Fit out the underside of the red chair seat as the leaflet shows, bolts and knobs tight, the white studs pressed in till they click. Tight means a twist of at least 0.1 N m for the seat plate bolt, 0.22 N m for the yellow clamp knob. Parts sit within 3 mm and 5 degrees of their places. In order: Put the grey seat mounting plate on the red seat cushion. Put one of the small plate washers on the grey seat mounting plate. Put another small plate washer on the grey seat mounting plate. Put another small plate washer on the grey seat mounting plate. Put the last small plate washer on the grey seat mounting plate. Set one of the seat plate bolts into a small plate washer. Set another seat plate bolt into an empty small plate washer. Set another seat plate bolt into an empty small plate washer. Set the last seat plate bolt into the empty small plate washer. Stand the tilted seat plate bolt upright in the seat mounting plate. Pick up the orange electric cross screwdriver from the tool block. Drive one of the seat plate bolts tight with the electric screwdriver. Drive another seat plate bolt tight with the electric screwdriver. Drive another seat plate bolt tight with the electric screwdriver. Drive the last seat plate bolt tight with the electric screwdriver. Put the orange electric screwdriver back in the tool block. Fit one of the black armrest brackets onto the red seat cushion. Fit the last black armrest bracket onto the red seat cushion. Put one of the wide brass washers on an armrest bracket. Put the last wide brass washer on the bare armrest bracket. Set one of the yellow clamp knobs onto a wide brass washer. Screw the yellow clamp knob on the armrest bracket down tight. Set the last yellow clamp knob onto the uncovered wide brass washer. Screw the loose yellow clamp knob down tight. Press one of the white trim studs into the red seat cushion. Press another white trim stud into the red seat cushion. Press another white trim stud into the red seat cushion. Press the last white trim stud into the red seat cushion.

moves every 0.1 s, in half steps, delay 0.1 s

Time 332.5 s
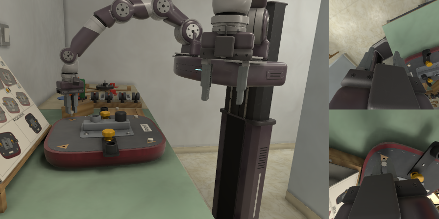C514 R404570498499600500570501571017e454465512 L528524372500600499407500537058e546411411

R504516499
R503508500
hold
hold
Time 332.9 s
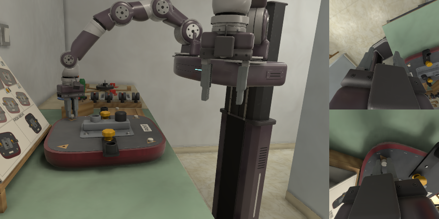C514 R404572497499600500570501571017e454466512 L528524372500600499407500537058e546411411

R501500502
R501502502
R501506502
R501508502
R502510503
